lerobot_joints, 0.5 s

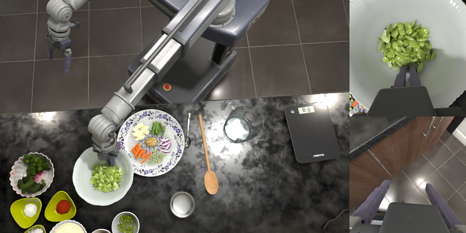R joints 0 2 6 0 -60 0, 577 -171 41, 50 0 -87, 0 -100 0, 80. L joints 3 98 98 -9 -71 26, 720 244 25, 31 16 -94, 46 -89 0, 8. Torso joints 608. Camera 632 468 1024, -19 -16 -97, -66 76 1
{"right_j1.pos": 0.2, "right_j2.pos": 2.2, "right_j3.pos": 5.7, "right_j4.pos": 0.2, "right_j5.pos": -59.9, "right_j6.pos": -0.4, "right_grip.pos": 100, "left_j1.pos": 3.4, "left_j2.pos": 98.1, "left_j3.pos": 97.6, "left_j4.pos": -8.7, "left_j5.pos": -71.1, "left_j6.pos": 25.7, "left_grip.pos": 10, "t1.pos": 608.1}

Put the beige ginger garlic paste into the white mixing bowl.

{"right_j1.pos": 0.2, "right_j2.pos": 2.2, "right_j3.pos": 5.7, "right_j4.pos": 0.2, "right_j5.pos": -59.9, "right_j6.pos": -0.4, "right_grip.pos": 100, "left_j1.pos": 5.2, "left_j2.pos": 112.1, "left_j3.pos": 111.6, "left_j4.pos": -6.8, "left_j5.pos": -73.8, "left_j6.pos": 23.4, "left_grip.pos": 11, "t1.pos": 608.0}
